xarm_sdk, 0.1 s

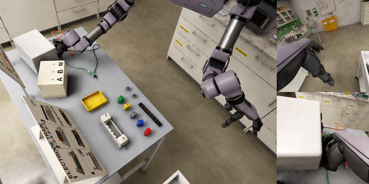R 423 -639 47, 41 -15 -90, -59 -80 -13, 1, tips 11 34 107, 22 56 110, 5 45 63, -12 43 56, -28 40 51. L 512 423 323, 21 20 -96, 22 -96 -15, 96, tips 15 12 123, 26 -105 124, 5 -106 125, -16 -106 122, -40 -102 103. Base. Camera 1057 148 1012, -56 -18 -81, -47 87 13
right.set_servo_cartesian([422.8, -638.5, 46.6, -171.5, -24.6, -40.1])
right.set_gripper_position(9)
right.move_thumb(10.6, 34.1, 106.9)
right.move_index(21.6, 55.6, 109.7)
right.move_middle(5.0, 44.7, 63.0)
right.move_ring(-11.8, 42.7, 55.8)
right.move_little(-27.7, 40.0, 51.2)
left.set_servo_cartesian([511.8, 423.3, 323.3, -170.9, -14.2, 10.5])
left.set_gripper_position(850)
left.move_thumb(15.0, 12.0, 123.1)
left.move_index(25.9, -105.4, 124.4)
left.move_middle(5.0, -106.2, 125.3)
left.move_ring(-16.1, -106.4, 121.7)
left.move_little(-39.7, -102.0, 103.2)
base.move(0.0, 0.0, 0.0)

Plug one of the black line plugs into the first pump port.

right.set_servo_cartesian([417.4, -637.1, 47.2, -171.6, -24.5, -36.5])
right.set_gripper_position(7)
right.move_thumb(11.3, 34.5, 106.9)
right.move_index(21.5, 54.7, 109.4)
right.move_middle(5.0, 44.7, 63.2)
right.move_ring(-11.6, 42.8, 56.5)
right.move_little(-27.7, 40.0, 51.1)
left.set_servo_cartesian([512.7, 423.6, 323.9, -170.8, -14.2, 10.5])
